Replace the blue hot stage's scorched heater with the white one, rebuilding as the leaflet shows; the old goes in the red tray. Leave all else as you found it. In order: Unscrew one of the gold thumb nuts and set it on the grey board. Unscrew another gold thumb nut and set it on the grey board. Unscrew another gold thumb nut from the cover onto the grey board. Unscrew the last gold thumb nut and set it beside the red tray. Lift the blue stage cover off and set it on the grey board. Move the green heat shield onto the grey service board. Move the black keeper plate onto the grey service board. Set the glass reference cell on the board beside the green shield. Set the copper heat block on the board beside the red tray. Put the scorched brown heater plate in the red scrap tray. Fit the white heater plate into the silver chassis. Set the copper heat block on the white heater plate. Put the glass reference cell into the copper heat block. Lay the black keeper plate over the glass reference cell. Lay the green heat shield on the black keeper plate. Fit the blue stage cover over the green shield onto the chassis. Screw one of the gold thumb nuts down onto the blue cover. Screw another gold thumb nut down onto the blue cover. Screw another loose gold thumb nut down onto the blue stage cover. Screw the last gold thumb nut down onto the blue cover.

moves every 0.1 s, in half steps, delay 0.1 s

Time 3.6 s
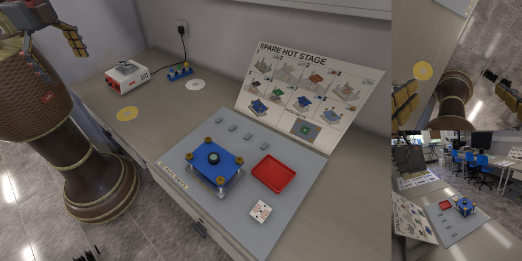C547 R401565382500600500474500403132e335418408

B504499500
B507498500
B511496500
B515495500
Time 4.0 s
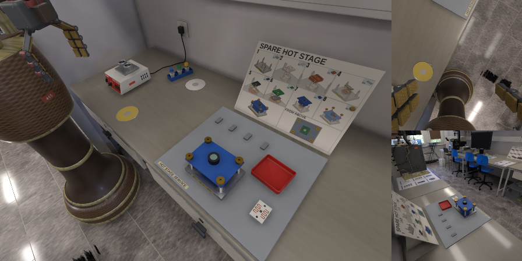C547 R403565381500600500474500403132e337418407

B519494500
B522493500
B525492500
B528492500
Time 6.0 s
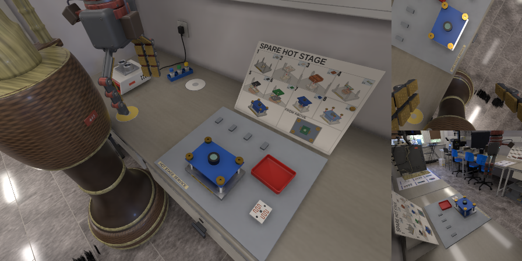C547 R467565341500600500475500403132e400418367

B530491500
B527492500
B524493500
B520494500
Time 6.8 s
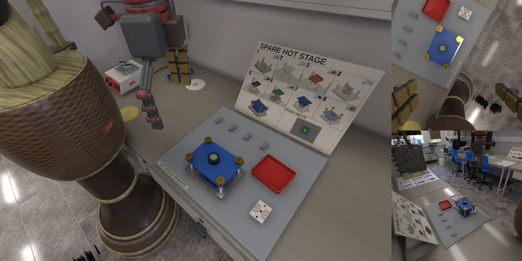C547 R485565329500600500475500403132e419418356

B503499500
B502497500
B506493500
B510488500
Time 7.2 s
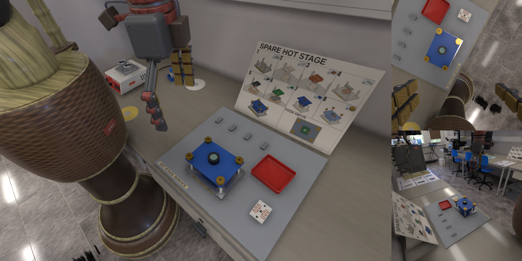C547 R486565328500600500474500403132e420418354

B515483500
B519478500
B523474500
B527470500
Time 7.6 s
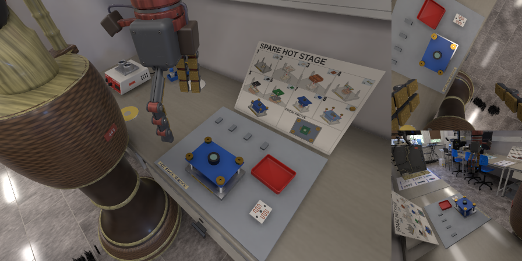C547 R491565320500600500475500403132e425419345

B530466500
B533463500
B535460500
B537458500
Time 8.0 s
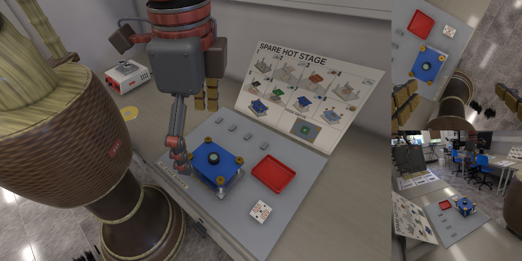C547 R499565302500600500475500403132e434419329

B538456500
B539455500
B540455500
B540455500
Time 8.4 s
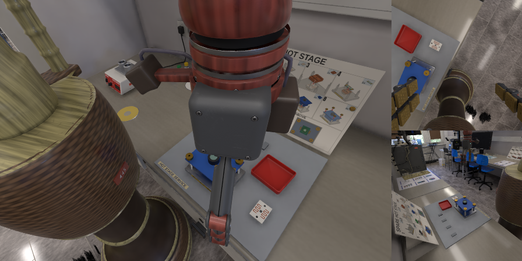C547 R511565280500600500475500403132e444418306

B539455501
B538456501
B537458500
B535461500
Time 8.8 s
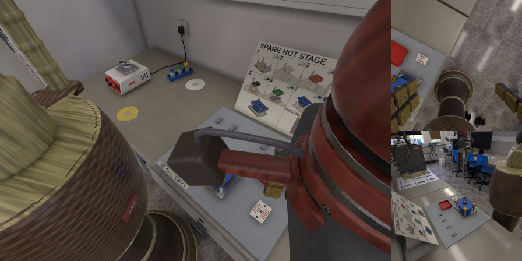C547 R522565257500600500475500403132e456418283

B532464500
B529467500
B526471500
B522475500
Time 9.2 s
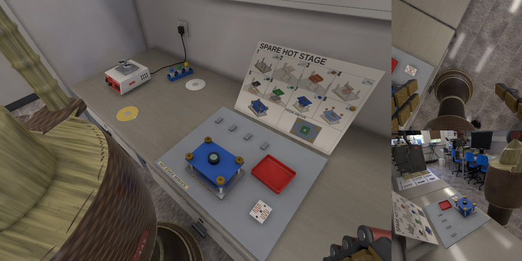C547 R532565237500600500475500403132e465418264

B518479500
B514484500
B510489500
B506494500
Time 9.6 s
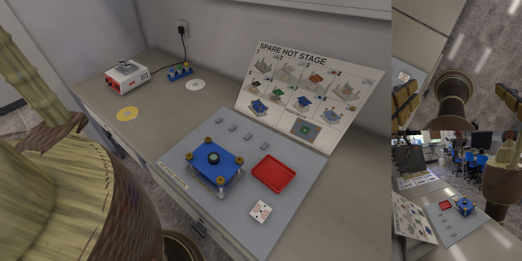C547 R537565226500600500475500403132e471418253

hold
hold
hold
hold
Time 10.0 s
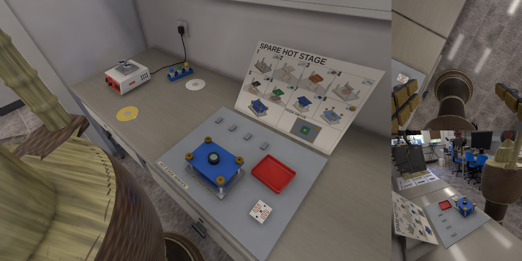C547 R538565225500600500475500403132e472418251

hold
R493500509500508500460
R486500525500516500460
R476500544500522500460
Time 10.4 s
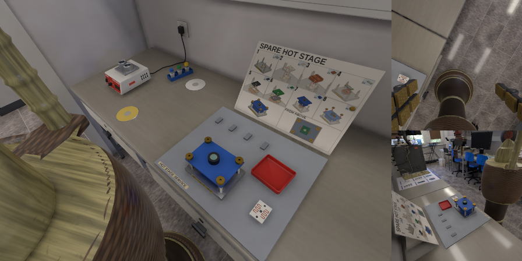C547 R538565225500600500472500404132e472418251

R471502562500530500500
R463506579500532500460
R458508589500532500460
R456508593502532500460
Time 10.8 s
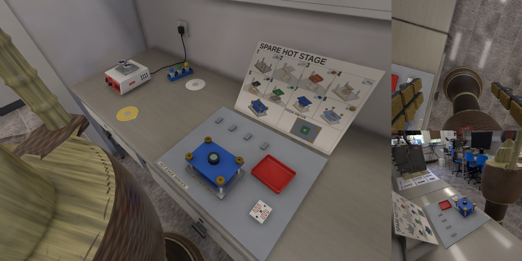C547 R532566238500600499453499412118e468416257

R456508595502534498460
R456508593502534498460
R456508593502532500460
R456508595504532500460
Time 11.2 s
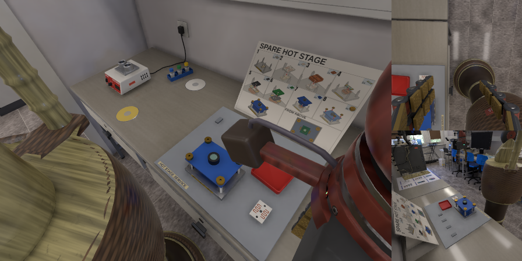C547 R523569259501600499432499427081e462414265

R456508595504534500466
R456508595504534500500
R456508595502534500500
R456508595502534500500
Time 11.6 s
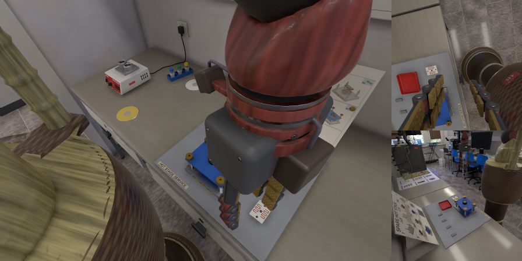C547 R514571279500600499416500446045e458414272

R456508595504532500500
R456508595504532500500
R456508595504534500500
R456508595504534500500
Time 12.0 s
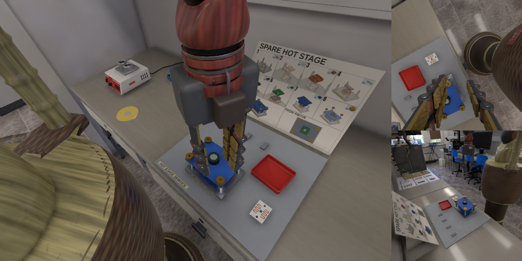C547 R504574300500600498405500468038e456414280

R456508595504534500500
R456508595504534500500
R456508595504534502500
R458506591504532502500
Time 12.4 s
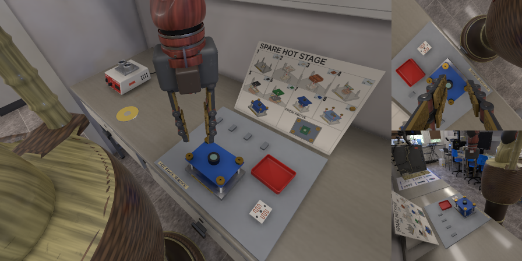C547 R495576320501600499400501494038e455416289

R459506583502532500500
R468504566504534500500
R476504546504534502500
R486500529504528502500
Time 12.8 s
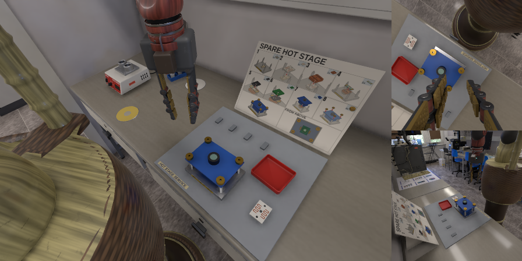C547 R487578338501600499402501518038e454418298

R490498519502518500500
R493498511502510500500
R496498504
hold
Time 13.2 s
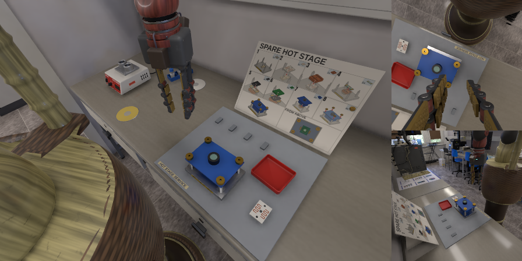C547 R485578343500600500406500533038e454419301

hold
hold
hold
R496496498
R496494498
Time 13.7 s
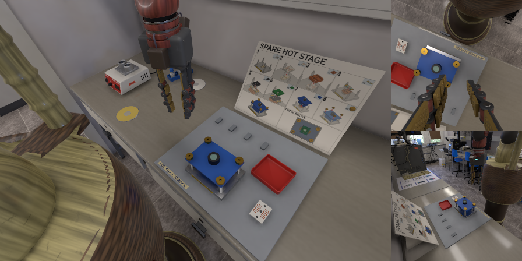C547 R485578343500600500406500533038e454419301

hold
R496496498
hold
hold
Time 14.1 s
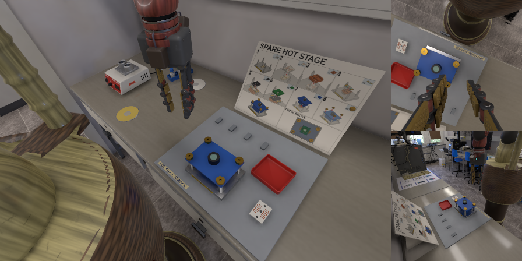C547 R484578343500600500406500533038e454418300

R498500500
R498508498e505512508
R496522498e503524508
R496534498e505536510
R498540498e509540513
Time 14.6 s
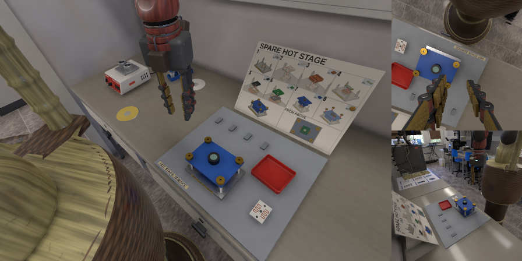C547 R484581343500600500406500533038e454421301

R498534500e505536508
R498528500e502534504
R496526498e500534502
R496528498e502534504
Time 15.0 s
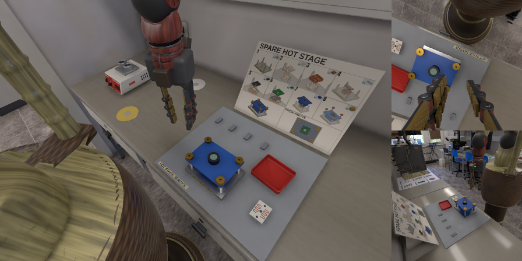C547 R484589343500600500406500533038e455428302

R498530498e503536506
R498528500e502534504
R498530498e502534504
R498530498e503534506
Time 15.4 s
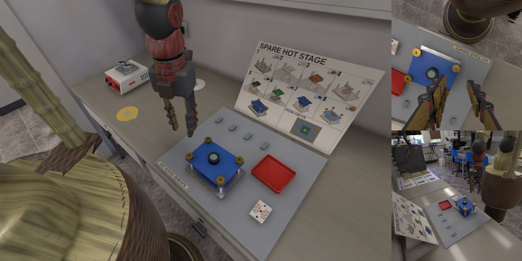C547 R484596343500600500406500533038e455436302

R496528498e503534506
R498524500e502532504
R498526500e502532504
R498526498e502532504
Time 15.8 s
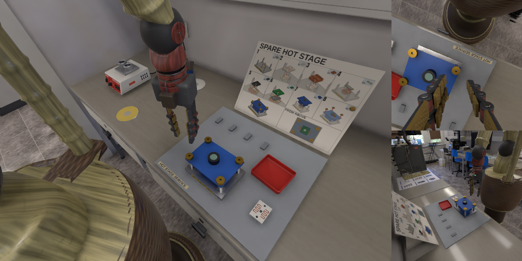C547 R484603343500600500406500533038e455442302

R496526498e502532504
R498526498e502532504
R498528498e501534506
R498526500e502532504
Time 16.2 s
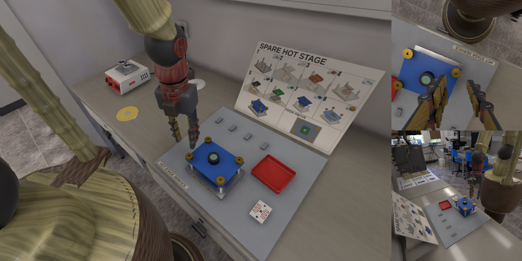C547 R484610343500600500406500533038e455449302

R496526500e502532504
R496526498e502532504
R498522498e500530502
R498512498e496524496
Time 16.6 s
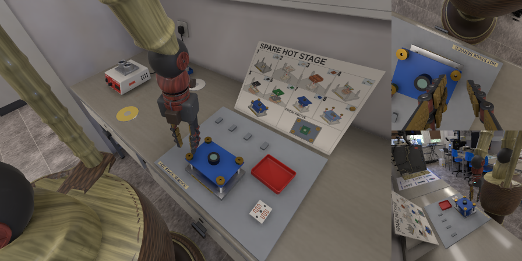C547 R484616343500600500406500533038e455455302

hold
hold
hold
hold
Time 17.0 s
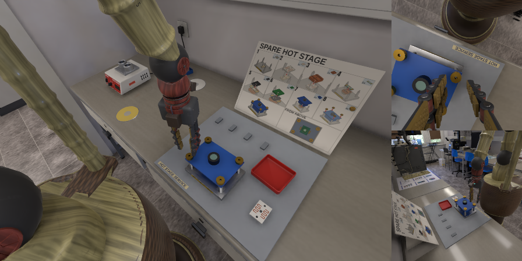C547 R484618343500600500406500533038e454458300

R498500500
R498512496
R497526492
R497530492498502498500
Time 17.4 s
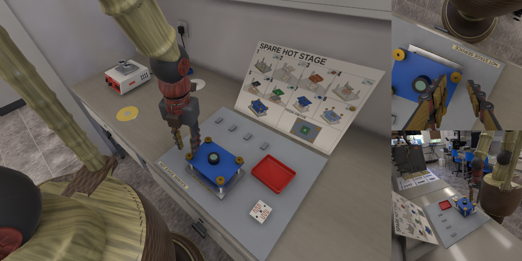C547 R484619343500600500406500533038e455459301

R498528496
R496528496500502500500
R498524498
R498514498
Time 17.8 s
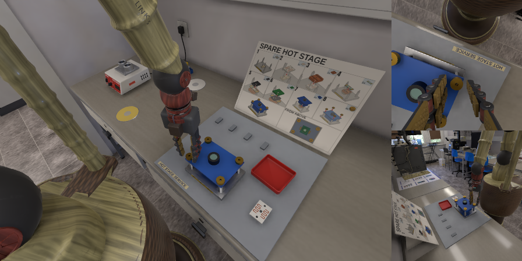C547 R484626342500600499406500535038e458462306

hold
hold
hold
R498496498500500500477
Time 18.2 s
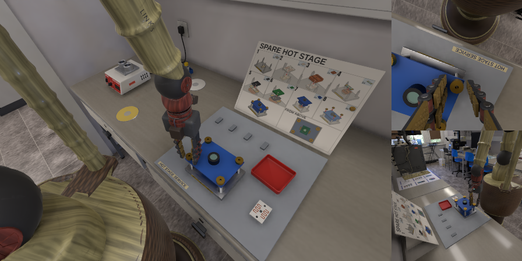C547 R484628342500600500406500535038e459464308

hold
hold
hold
hold
hold
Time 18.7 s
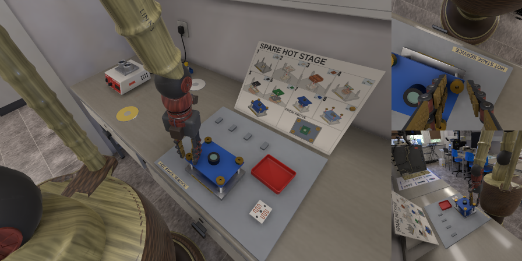C547 R484628342500600499406500535036e459464308

hold
hold
hold
hold
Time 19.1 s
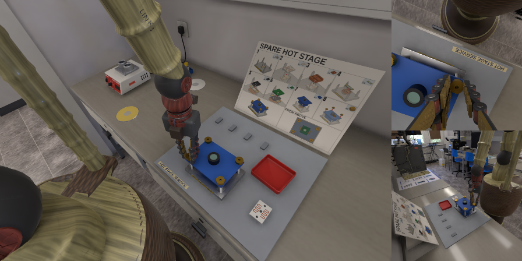C547 R484628342500600500406500535023e459464308

R498498500500492498500
R498498500500452500500
R498496500500406500500
R498496498500386500500
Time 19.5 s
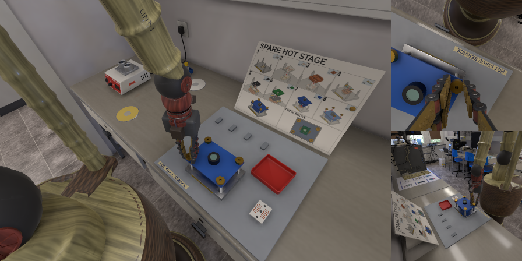C547 R484628342500600499402500521022e459464308

R496496498500382500500
R496496498500382500500
R496496498500382500500
R498496498500382502500
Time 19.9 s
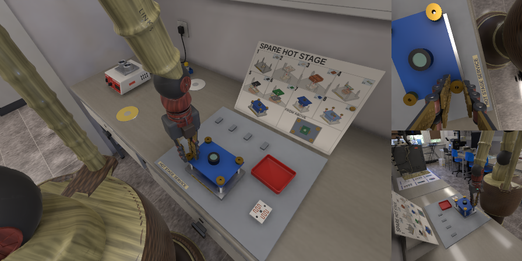C547 R484628342501600500421500438022e459463308

R498496498500382502500
R498496498500382500500
R498496498500382500500
R498496498500382500500
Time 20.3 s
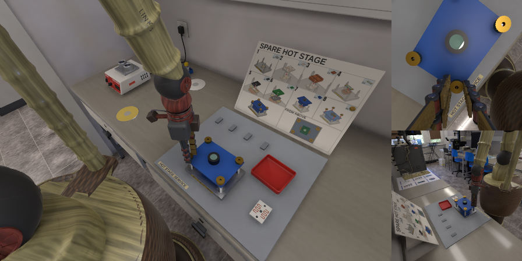C547 R484628342500600500498500400022e459463307

R498496498500382500500
R498496498500382500500
R498496498498382500500
R498496498498382500500
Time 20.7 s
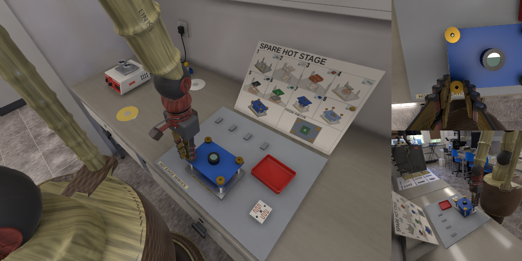C547 R484628342500600500576500435022e459463307

R498496500500382500500
R498494500500382500500
R498494500500382500500
R498494500500382500500
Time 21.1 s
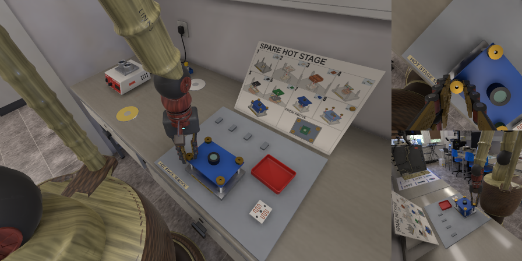C547 R484628342500600500598500518022e459463307

R498494500500382500500
R498494500500382500500
R498494500500382500500
R498494500498382500500
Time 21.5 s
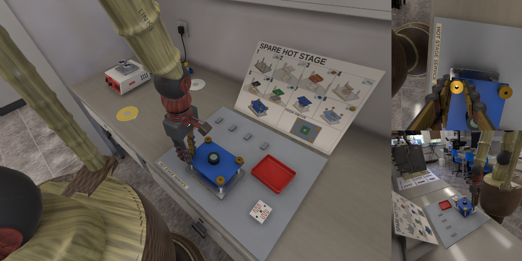C547 R484628342500600500548500588022e459463307

R498494500498382500500
R496494500500382500500
R496494500500390500500
R496494500500430500500
